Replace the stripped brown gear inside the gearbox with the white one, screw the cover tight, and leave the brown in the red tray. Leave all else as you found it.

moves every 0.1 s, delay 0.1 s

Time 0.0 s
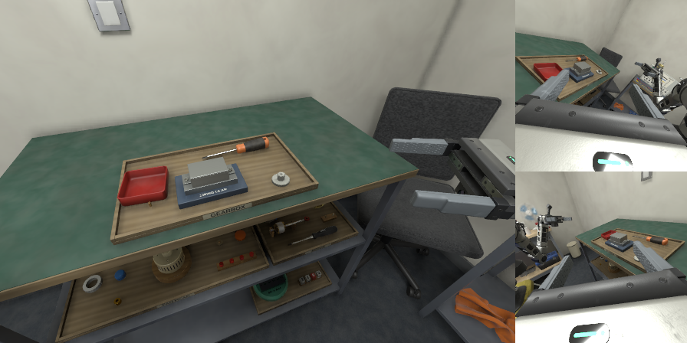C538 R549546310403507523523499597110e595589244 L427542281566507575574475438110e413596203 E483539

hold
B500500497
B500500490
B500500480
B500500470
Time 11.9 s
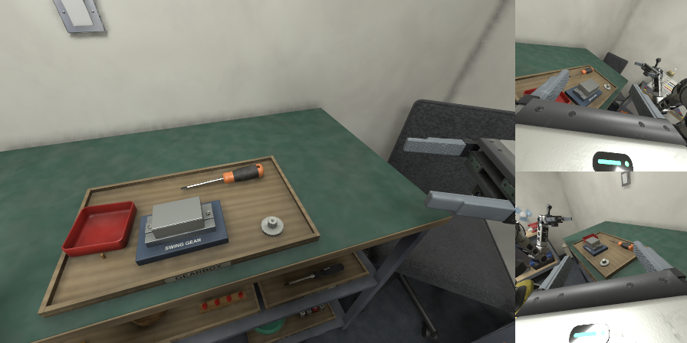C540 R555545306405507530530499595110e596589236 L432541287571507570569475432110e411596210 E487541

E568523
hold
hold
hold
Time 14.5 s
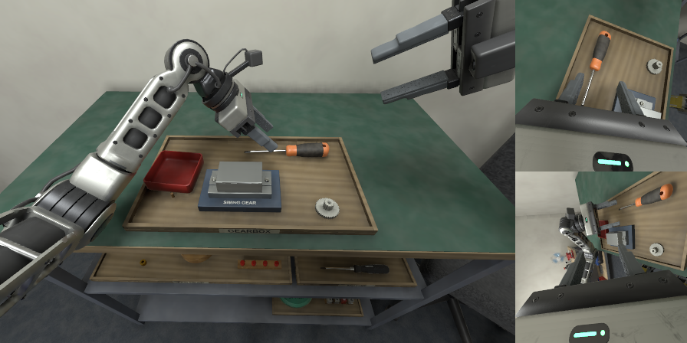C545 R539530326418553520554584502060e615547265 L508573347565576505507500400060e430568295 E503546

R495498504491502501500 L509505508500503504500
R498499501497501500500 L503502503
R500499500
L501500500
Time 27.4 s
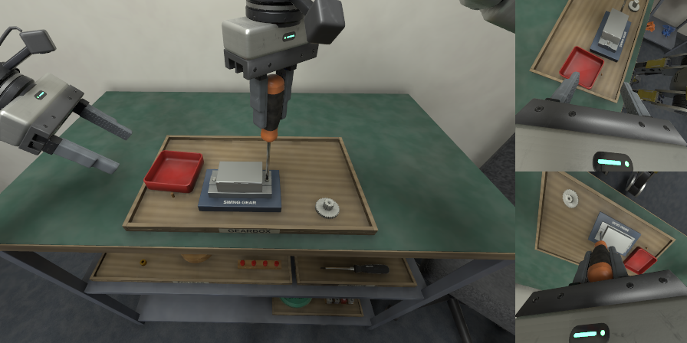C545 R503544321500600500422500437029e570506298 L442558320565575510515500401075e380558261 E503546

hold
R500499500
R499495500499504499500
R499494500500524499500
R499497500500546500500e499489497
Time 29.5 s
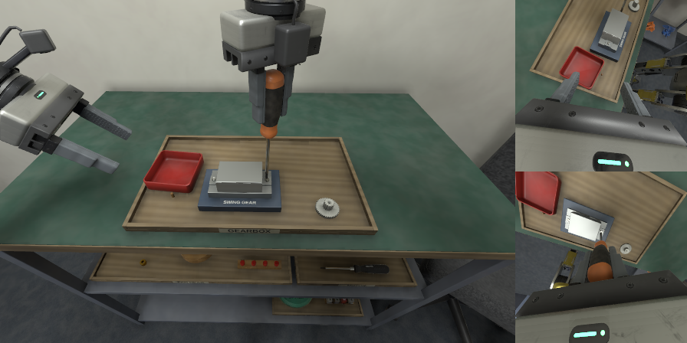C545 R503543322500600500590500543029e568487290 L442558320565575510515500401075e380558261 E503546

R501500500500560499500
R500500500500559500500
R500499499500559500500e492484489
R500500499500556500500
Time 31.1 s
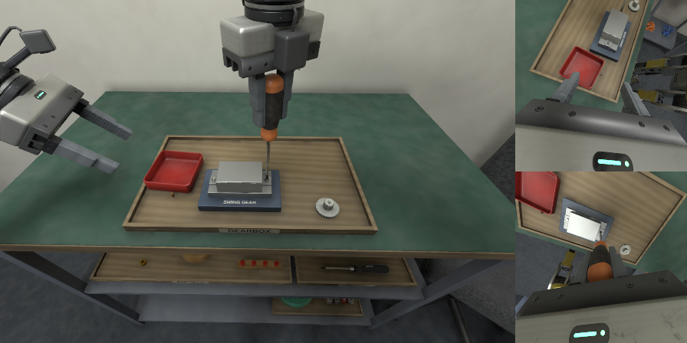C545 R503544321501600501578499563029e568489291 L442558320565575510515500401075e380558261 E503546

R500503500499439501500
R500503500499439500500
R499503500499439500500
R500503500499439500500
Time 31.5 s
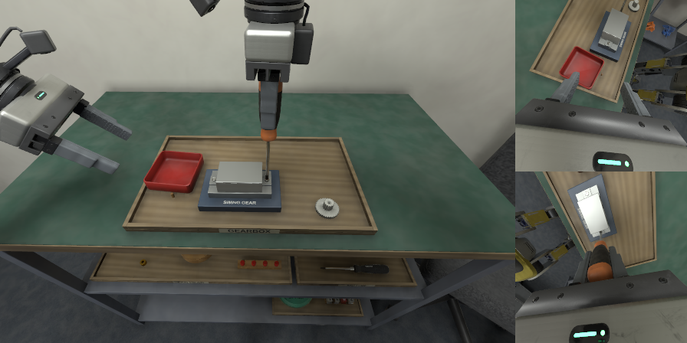C545 R503544322501600500492500600029e569496294 L442558320565575510515500401075e380558261 E503546

R500503499499439500500e502511504
R500503499499439500500
R500503499499439500500
R501503500499439500500
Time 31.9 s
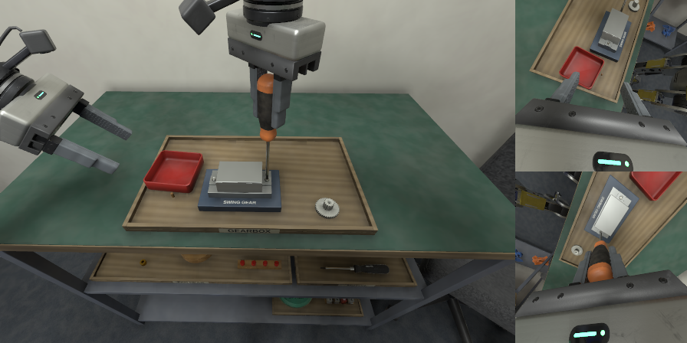C545 R503544321501600501418500557029e569500296 L442558320565575510515500401075e380558261 E503546

R501503500499440500500
R501503500499440500500e501509503
R501503500499439500500
R501503500499443500500
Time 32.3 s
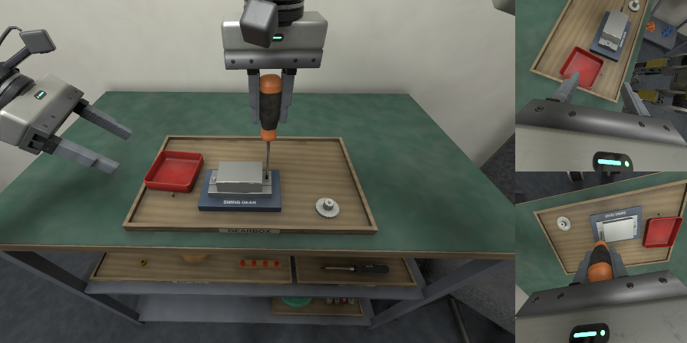C545 R503544321500600500401500485029e569503297 L442558320565575510515500401075e380558261 E503546

R501503500499463500500
hold
hold
hold
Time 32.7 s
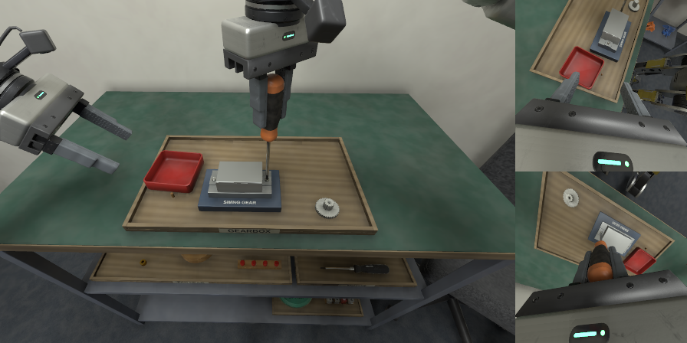C545 R503544321500600500423500437029e569505298 L442558320565575510515500401075e380558261 E503546

R500499500
R500495500500503499500
R500494500500523500500
R500497500500546500500
R500499500500557500500e501489496
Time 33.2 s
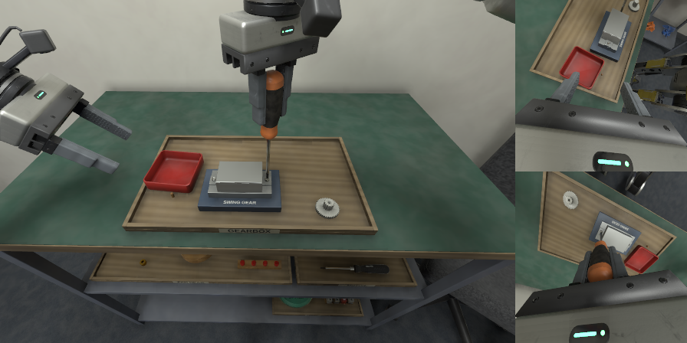C545 R503543321500600500415500447029e569504298 L442558320565575510515500401075e380558261 E503546

R499500500500559500500
R500499500500560500500
R500500501500560500500
R500500501500559500500
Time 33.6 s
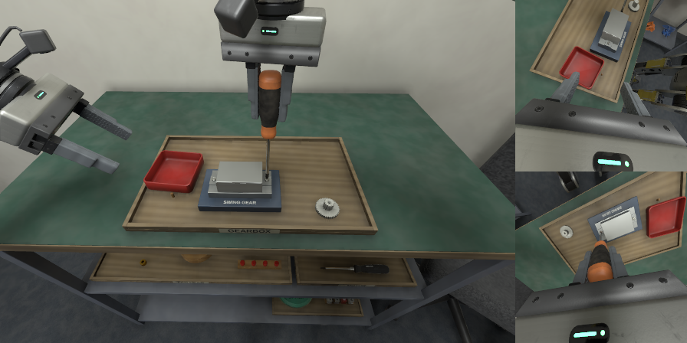C545 R503543321500600499408500540029e569499296 L442558320565575510515500401075e380558261 E503546

R500500500500559500500e500488495
R500499500500560500500
R500499500501560500500
R500500501501559499500
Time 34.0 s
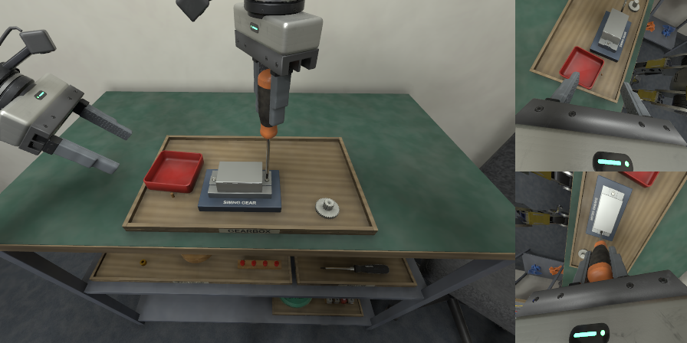C545 R503543321500600499461501592029e569496294 L442558320565575510515500401075e380558261 E503546

R500500500500559500500e498487494
R501500500500560500500
R501499500500560500500
R500500500500559500500
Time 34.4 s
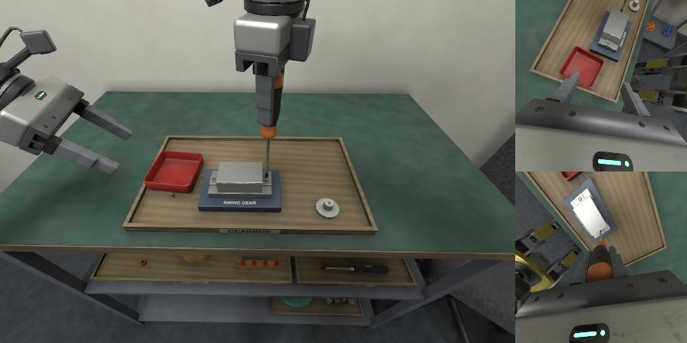C545 R503543321500600500555500583029e568490291 L442558320565575510515500401075e380558261 E503546

R500500500500559500500e496485491
R501500500500560500500
R501499500500560500500
R500499499500559499500
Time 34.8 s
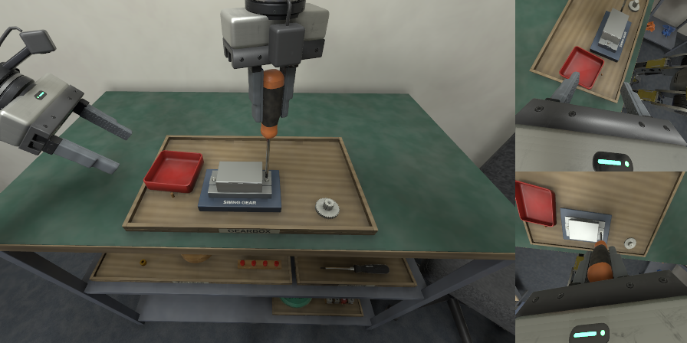C545 R503543321500600500598500522029e567485288 L442558320565575510515500401075e380558261 E503546

R500500499500559499500
R500500500500560500500
R500500500500556500500e492485489
R500504500500535500500
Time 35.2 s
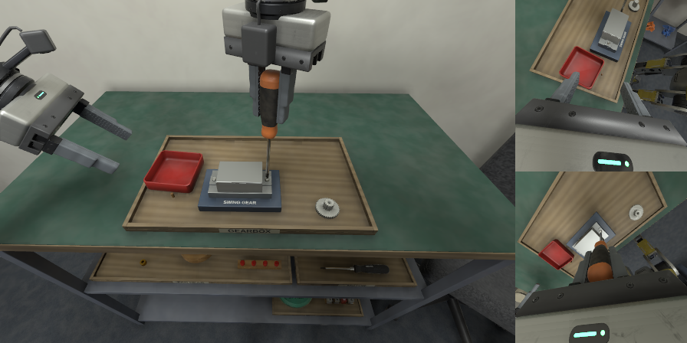C545 R503543321500600500573500431029e564478283 L442558320565575510515500401075e380558261 E503546

R500507500500509500500
R500506500500478500500
R500503500500454500500
R500503500500442500500
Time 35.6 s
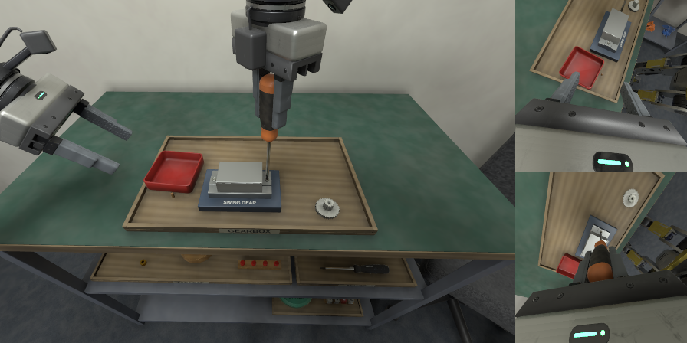C545 R503544321500600500574500433029e564480285 L442558320565575510515500401075e380558261 E503546

R500503501499439500500
R500503501499439500500e507516510
R500503501499440501500
R500503500500439501500
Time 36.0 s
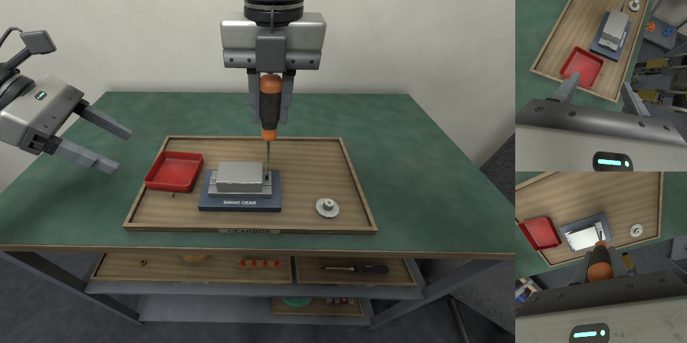C545 R503544322501600500599499513029e567486289 L442558320565575510515500401075e380558261 E503546

R500503500500439501500
R500503500499439500500e504513507
R500503501499439500500
R499503500499439500500
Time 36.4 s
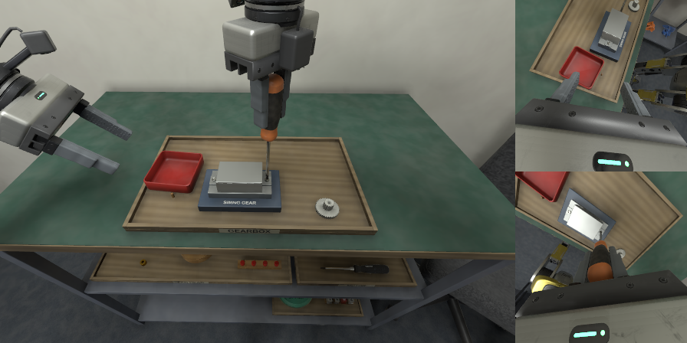C545 R503544321500600500563499578029e568490291 L442558320565575510515500401075e380558261 E503546

R500503500499440500500
R500503500499440500500
R500503500499439501500e502512505
R500503500499439500500
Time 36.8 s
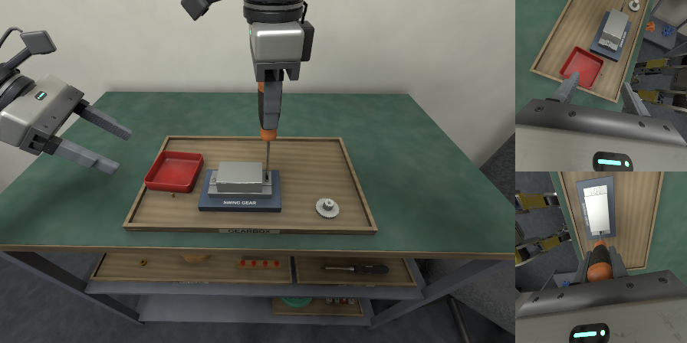C545 R503544322501600501471500596029e569496294 L442558320565575510515500401075e380558261 E503546

R500503499499439500500
R500503499499439500500
R501503499499439500500
R501503500499439500500
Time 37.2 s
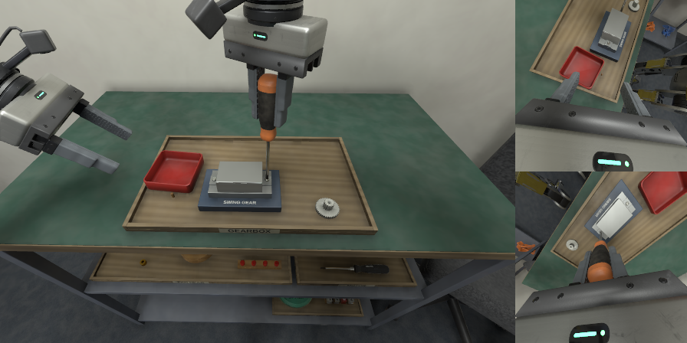C545 R503544321500600501408500538029e569501296 L442558320565575510515500401075e380558261 E503546

R501503500499440500500e501509503
R500503500499440500500
R500503500499443500500
R500503500499463500500
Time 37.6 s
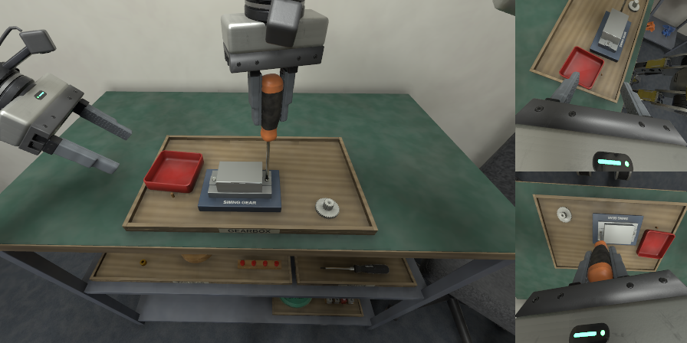C545 R503544321500600500407500464029e569503297 L442558320565575510515500401075e380558261 E503546

hold
R500503500500497500500
hold
hold
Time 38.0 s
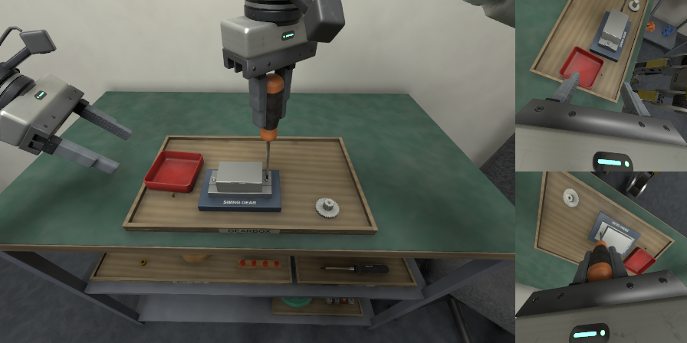C545 R503544321500600500423500437029e569505298 L442558320565575510515500401075e380558261 E503546

R500499500
R500495500499503500500
R500494500500524500500
R500497500500546500500
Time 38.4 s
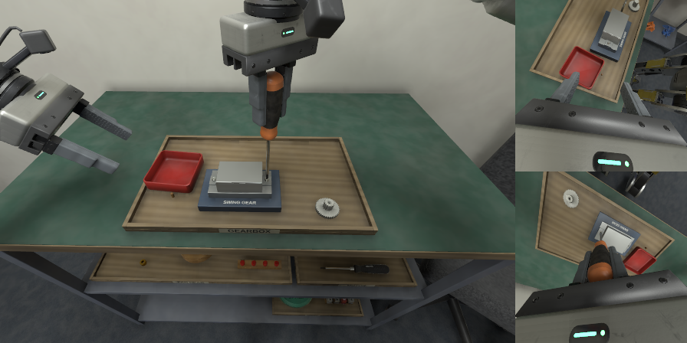C545 R503543321500600500415500448029e569504297 L442558320565575510515500401075e380558261 E503546

R500499501500557500500e501489496
R500500501500559500500
R500499500500559500500
R500500500500559500500
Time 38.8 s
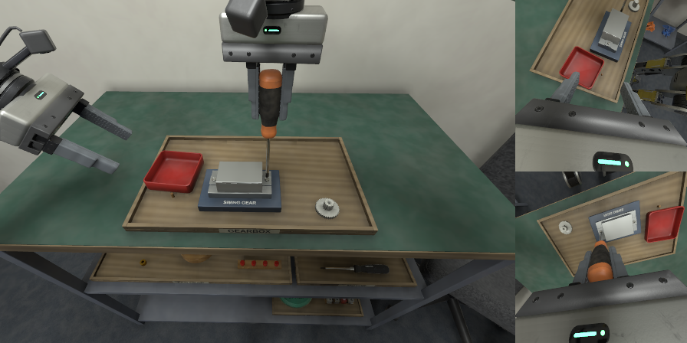C545 R503543321500600500402500519029e569501296 L442558320565575510515500401075e380558261 E503546

R501500501500560500500
R500500501500560500500e501487494
R500499500500559500500
R500499500500559500500
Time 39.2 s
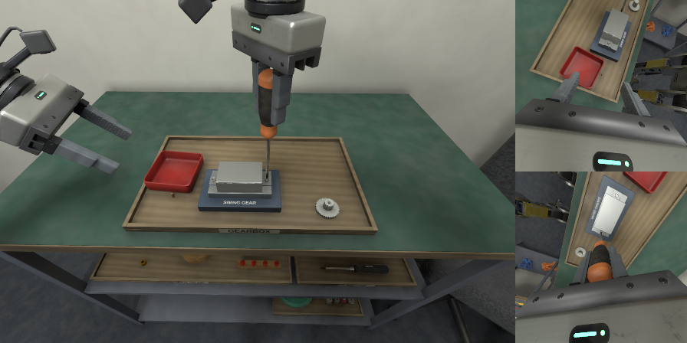C545 R503543322500600500451500587029e569497295 L442558320565575510515500401075e380558261 E503546

R500500500500560500500
R501500500500560499500
R500500499500559499500e497486493
R500500500501559500500
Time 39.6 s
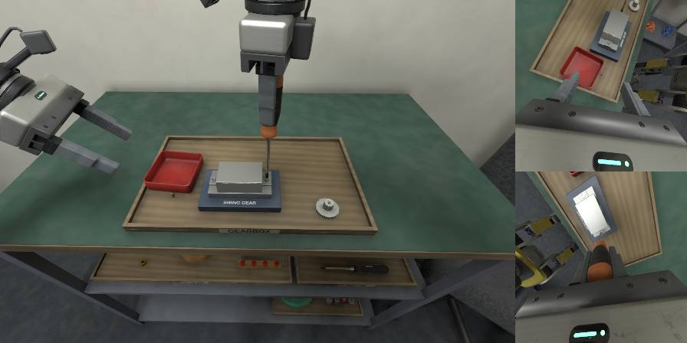C545 R503543321500600499545500589029e568490292 L442558320565575510515500401075e380558261 E503546

R500499500501560500500
R501499500500560500500
R500500500500559500500e495485491
R500500500500559500500
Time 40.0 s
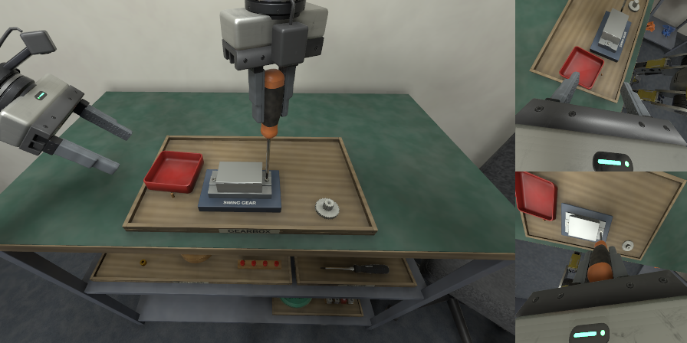C545 R503543321500600500597500522029e567485288 L442558320565575510515500401075e380558261 E503546

R500499499500560500500
R500499499500560500500
R500500500500559499500
R500501500500555500500e490485489
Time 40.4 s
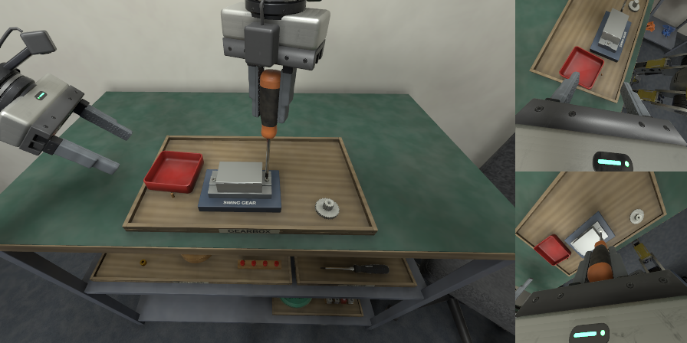C545 R503543321500600500586500449029e565480285 L442558320565575510515500401075e380558261 E503546

R500504500500535500500
R500507500500510500500
R500506500500478500500
R500503500500454500500
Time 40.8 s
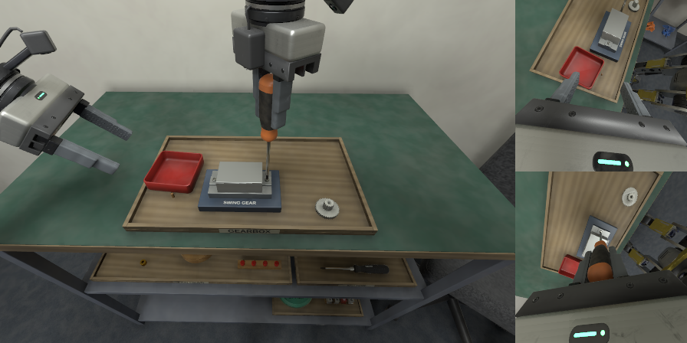C545 R503544321500600500561500421029e562477283 L442558320565575510515500401075e380558261 E503546

R501503501499442500500
R501503501499440500500
R500503500499439501500
R500503500500439501500e507515509
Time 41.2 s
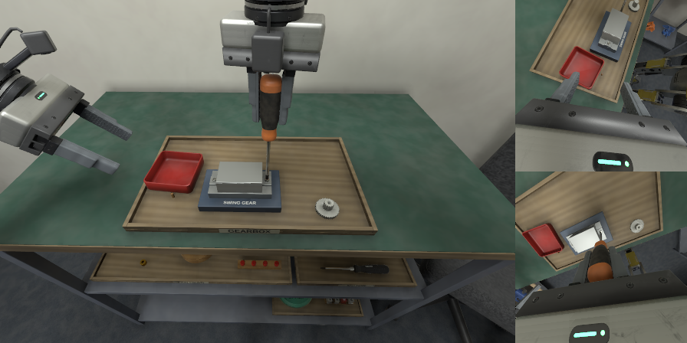C545 R503544321501600500600499491029e566482287 L442558320565575510515500401075e380558261 E503546

R500503500500439500500
R500503500499439500500
R500503501499439500500
R500503501499439501500
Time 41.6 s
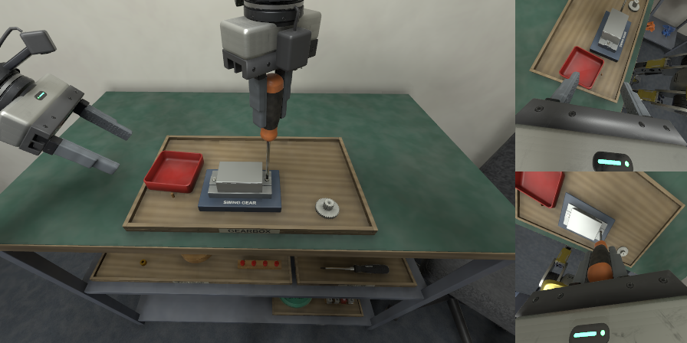C545 R503544321501600500571499571029e568488290 L442558320565575510515500401075e380558261 E503546

R500503500499440501500e503512506
R500503500499440500500
R500503500499439500500
R500503500499439500500
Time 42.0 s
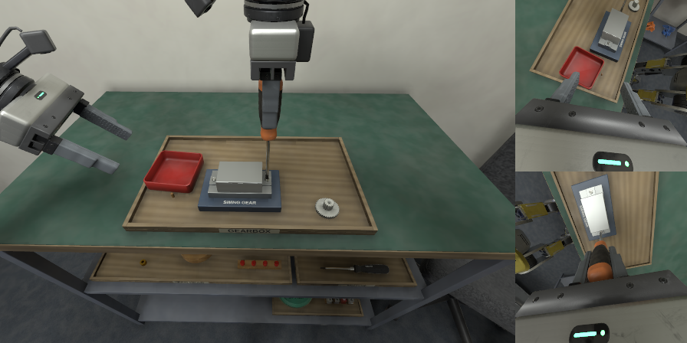C545 R503544322501600500481500598029e569494294 L442558320565575510515500401075e380558261 E503546

R500503500499439500500
R500503499499439500500
R500503500499439500500e501511504
R500503500499439500500
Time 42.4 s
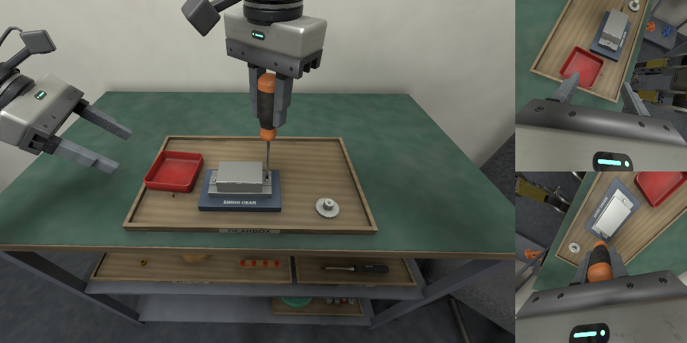C545 R503544321500600501418500558029e569498295 L442558320565575510515500401075e380558261 E503546

R500503500499439500500
R501503499499439500500
R501503499499440500500
R501503500499444500500e500508503
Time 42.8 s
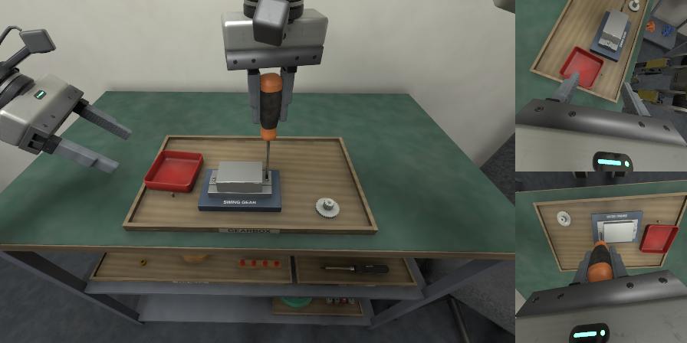C545 R503544321500600501407500464029e569504297 L442558320565575510515500401075e380558261 E503546

R500503500499463500500
hold
hold
hold
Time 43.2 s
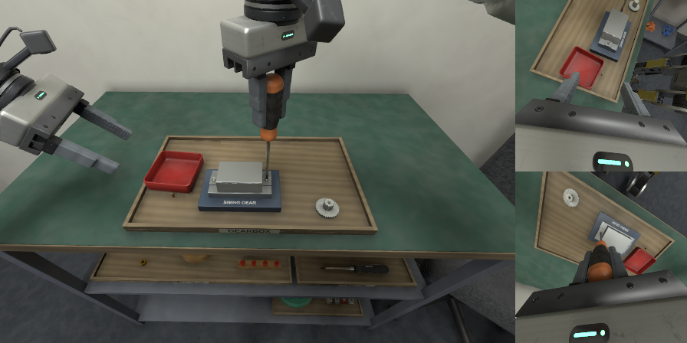C545 R503544321500600500423500437029e569504298 L442558320565575510515500401075e380558261 E503546

hold
R500499500
R500495500499503500500
R500494500500523500500
R500497500500546500500
R500499500500557500500
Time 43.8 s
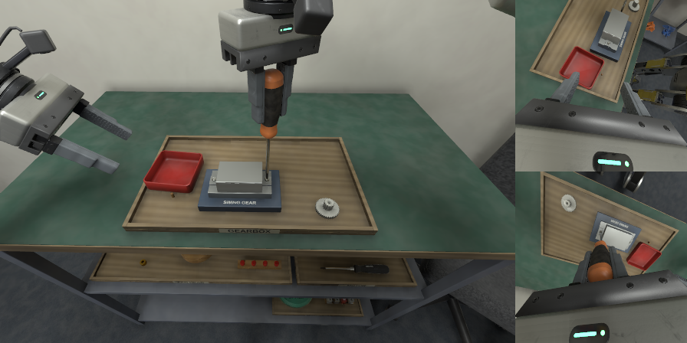C545 R503542321500600500406500466029e569503297 L442558320565575510515500401075e380558261 E503546

R500500501500559500500
R500499501500559500500e501488495
R500500500500560500500
R501500500500560500500
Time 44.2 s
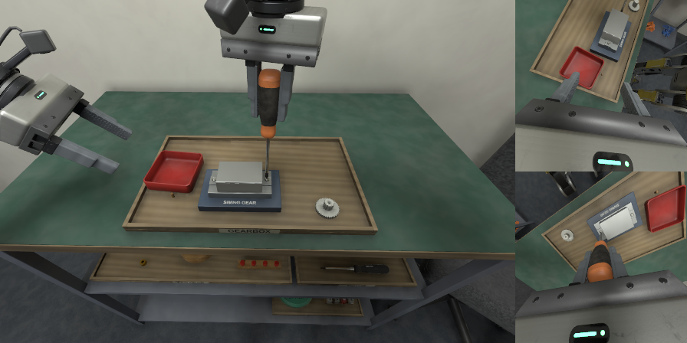C545 R503542321500600500408500540029e569500296 L442558320565575510515500401075e380558261 E503546

R501500500500559500500
R501499501500559500500
R500500500500560499500e498486494
R500500500500560499500
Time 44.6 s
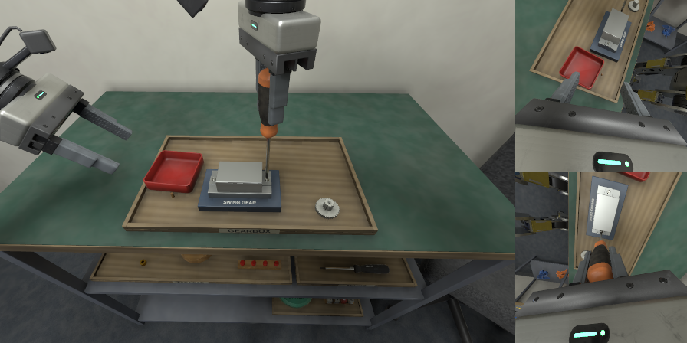C545 R503542321500600499482501598029e569494293 L442558320565575510515500401075e380558261 E503546

R500499500501559500500
R500500500501559500500
R501500500500560500500e497486492
R500500499500560500500
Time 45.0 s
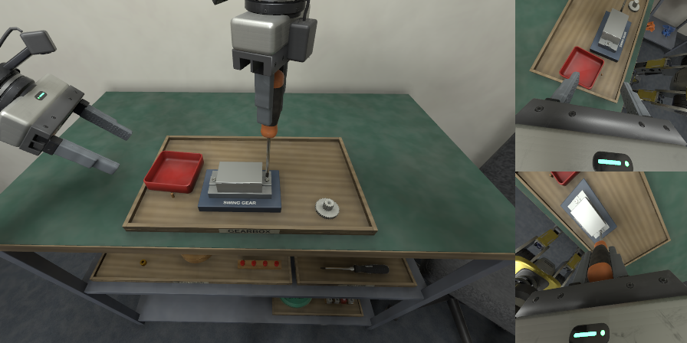C545 R503543321500600500564500577029e568489291 L442558320565575510515500401075e380558261 E503546

R500499500500559500500
R500499500500559500500
R500499500500560500500
R500500499500560500500e493483489
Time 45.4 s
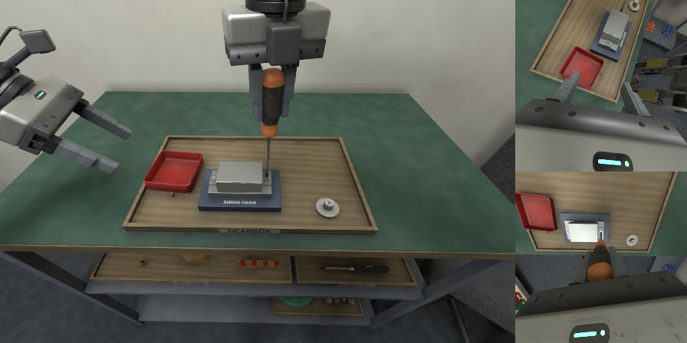C545 R503542321500600500599500512029e567484288 L442558320565575510515500401075e380558261 E503546

R500500499500559499500
R500500499500559499500
R500500500500556500500
R500504500500535500500
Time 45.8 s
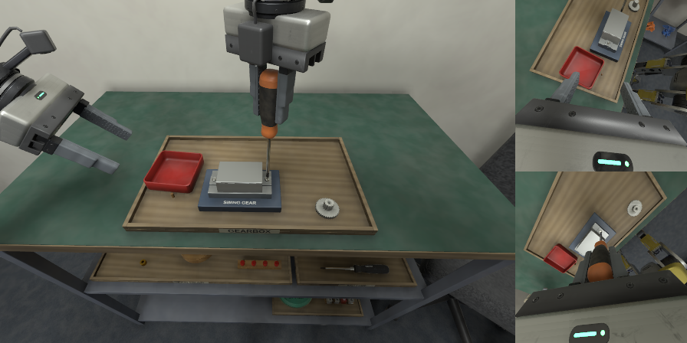C545 R503543321500600500573499432029e564478284 L442558320565575510515500401075e380558261 E503546

R500507500500509500500
R500506500500478500500
R500503500500454500500
R500503500500442500500
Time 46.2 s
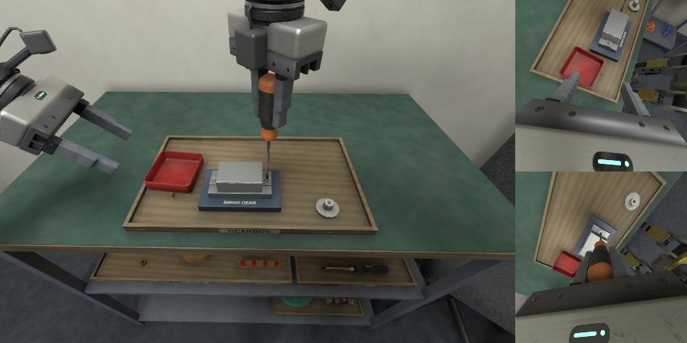C545 R503544321501600500581500441029e564479284 L442558320565575510515500401075e380558261 E503546

R501503501499440500500e508515510
R501503501499439500500
R500503501499439500500
R500503500499439500500
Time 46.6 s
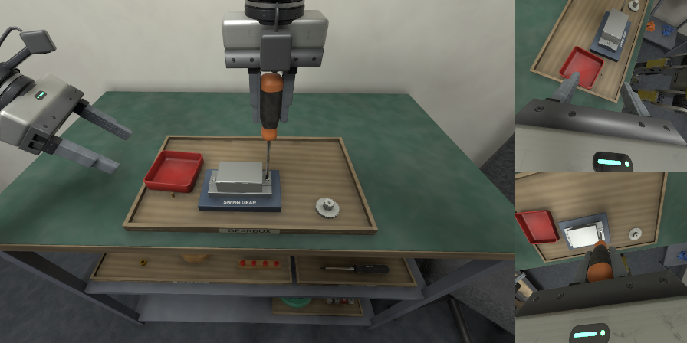C545 R503544321501600500599499513029e566483287 L442558320565575510515500401075e380558261 E503546

R500503500499440501500
R500503500499439501500e505513507
R500503500499439501500
R500503500499439500500
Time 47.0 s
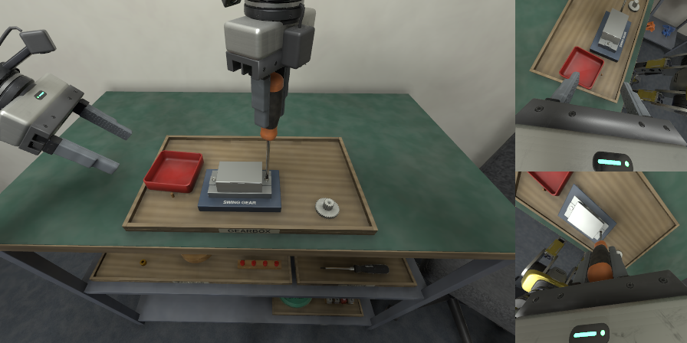C545 R503544321501600500554499584029e568489291 L442558320565575510515500401075e380558261 E503546

R500503500499439500500
R500503500499440500500
R500503500499440500500
R500503500499439500500e501511505
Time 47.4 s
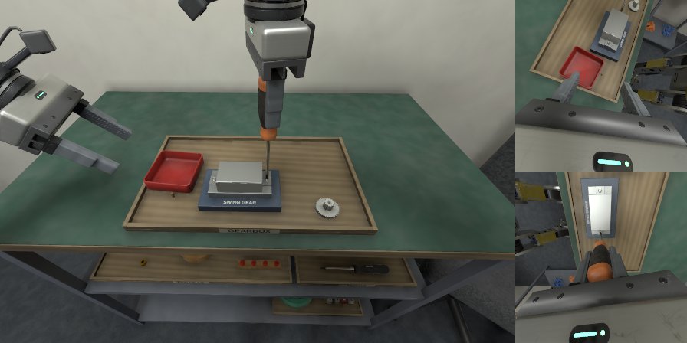C545 R503544321501600501471500596029e569494294 L442558320565575510515500401075e380558261 E503546

R500503500499439500500
R500503500499439500500
R500503500499439500500
R500503500499439500500
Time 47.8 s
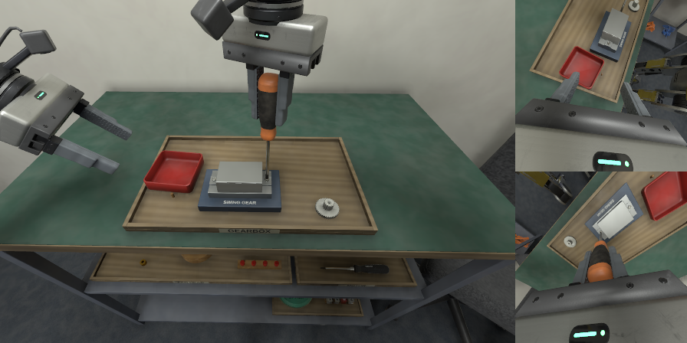C545 R503544321500600501408500538029e569499296 L442558320565575510515500401075e380558261 E503546

R500503500499440500500e500510504
R500503500499440500500
R501503500499443500500
R501503500499463500500
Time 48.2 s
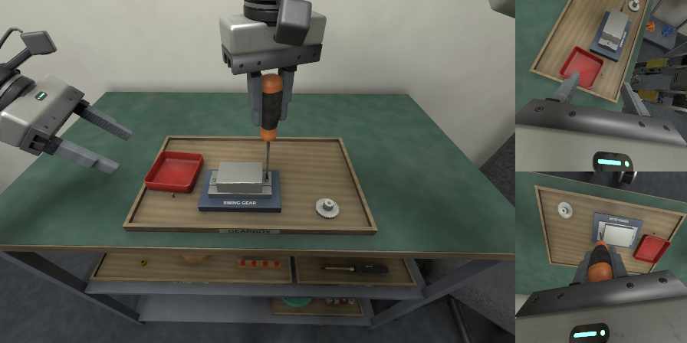C545 R503544321500600500411500455029e569503297 L442558320565575510515500401075e380558261 E503546

R500503500500485500500
hold
R500503500
hold
R500499500
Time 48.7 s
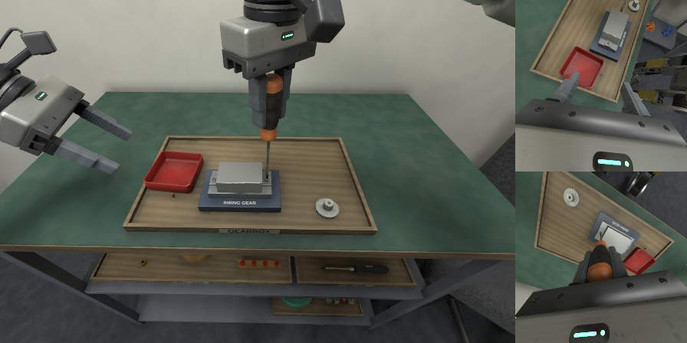C545 R503544321500600500423500436029e569505298 L442558320565575510515500401075e380558261 E503546

R500495500499504500500
R500494501499524500500
R500496500500546500500e500490496
R500499500501557500500e501488495
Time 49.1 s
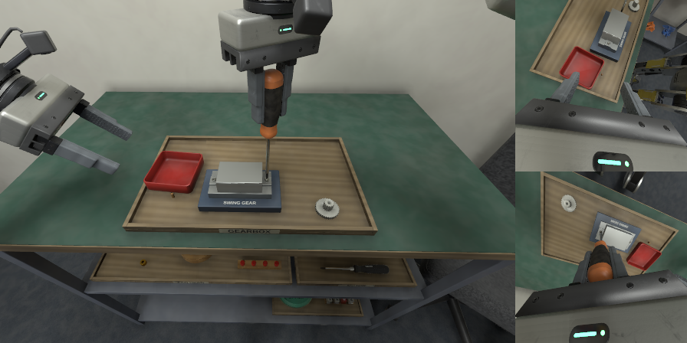C545 R503542321500600499410500456029e569504297 L442558320565575510515500401075e380558261 E503546

R501500500500559500500
R501500501500559500500
R500500501500560500500
R500500500500560500500
